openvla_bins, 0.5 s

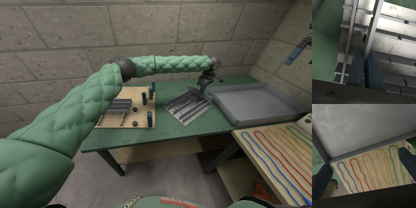R 689 -199 503, 1 72 69, 100 -3 2, 110. L 320 -80 749, 0 72 69, -80 42 -44, 5. Base. Head -2 43. Camera 561, -1 -72 -69

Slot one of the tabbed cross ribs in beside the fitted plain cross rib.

128 128 128 128 128 128 255 129 135 133 128 128 128 0 128 128 128 128 128
